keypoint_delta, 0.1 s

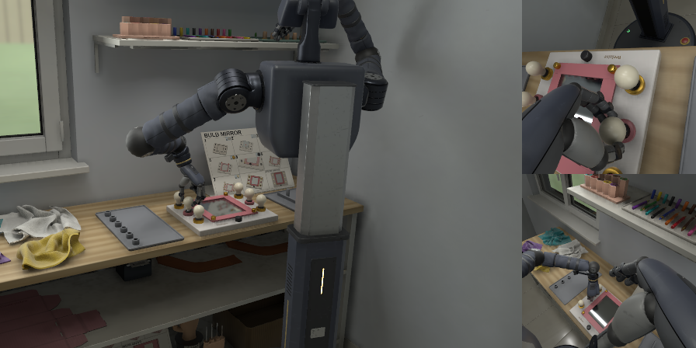R 101 44 1817, -26 87 -42, -85 0 53, 96, tips 15 -12 123, 21 106 124, 4 106 125, -13 107 122, -28 104 102. L -241 661 1842, -23 97 5, -95 -24 20, 31, tips 15 -23 124, 24 -69 125, 6 -70 124, -10 -41 57, -21 -41 52. Base. Camera 1503, 1 28 96, 100 -5 0

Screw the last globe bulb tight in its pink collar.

R500500500t500500500 L494500487535503537492496513t501477494i498511497m500509497r499499499l500500500 B500500500
